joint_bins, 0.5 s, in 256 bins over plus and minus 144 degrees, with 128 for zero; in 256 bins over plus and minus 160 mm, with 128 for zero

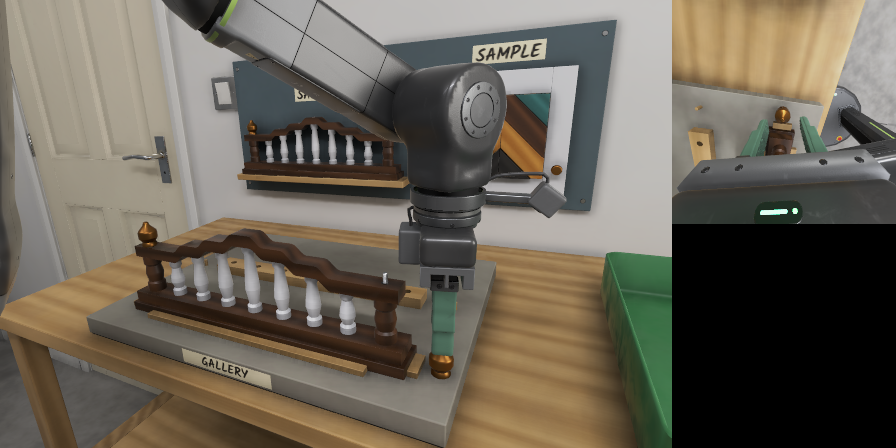R joints 56 28 91 0 62 43, 255 -408 88, 0 1 -100, -99 16 0, 44. Torso joints 384. Camera -130 -328 327, 95 7 -30, 5 -100 -5

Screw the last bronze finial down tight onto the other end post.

128 130 129 128 124 128 103 128
